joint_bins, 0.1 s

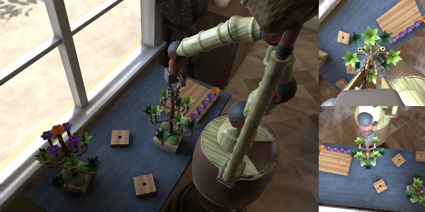R joints -1 -21 29 122 1 49 35, 369 12 389, 0 1 -100, -56 -83 -1, 12. Torso joints 250. Base. Camera -83 839 1390, 36 -56 -75, -82 -56 3

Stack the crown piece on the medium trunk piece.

128 128 128 128 128 128 128 65 128 128 128 128
